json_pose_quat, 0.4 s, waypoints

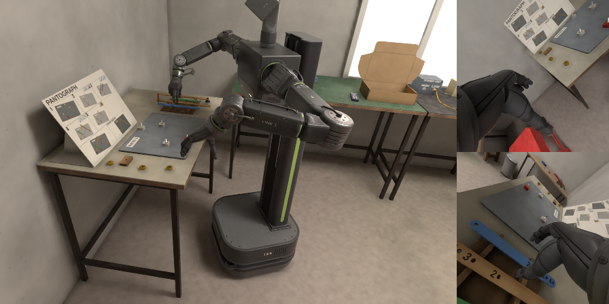R 371 -402 74, 0 0 -100, 40 92 0, 62, tips 13 1 104, 20 74 106, 5 78 105, -8 34 55, -18 33 50. L 398 371 193, 0 0 -100, -87 50 0, 81, tips 13 10 103, 18 -89 104, 3 -90 105, -11 -90 102, -24 -88 86. Base. Camera 560 1164 699, -26 -81 -52, -96 27 6
{"right": {"position": [0.371, -0.402, 0.074], "rotation": [0.001, -0.205, -0.979, 0.000], "gripper": 0.062, "thumb": [0.013, 0.001, 0.104], "index": [0.020, 0.074, 0.106], "middle": [0.005, 0.078, 0.105], "ring": [-0.008, 0.034, 0.055], "little": [-0.018, 0.033, 0.050]}, "left": {"position": [0.398, 0.371, 0.193], "rotation": [0.000, 0.501, -0.866, 0.000], "gripper": 0.081, "thumb": [0.013, 0.010, 0.103], "index": [0.018, -0.089, 0.104], "middle": [0.003, -0.090, 0.105], "ring": [-0.011, -0.090, 0.102], "little": [-0.024, -0.088, 0.086]}, "base": [0.000, 0.000, 0.000]}

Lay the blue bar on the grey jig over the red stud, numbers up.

{"right": {"position": [0.370, -0.402, 0.059], "rotation": [0.001, -0.209, -0.978, 0.000], "gripper": 0.039, "thumb": [0.013, 0.013, 0.104], "index": [0.020, 0.063, 0.106], "middle": [0.005, 0.065, 0.105]}}
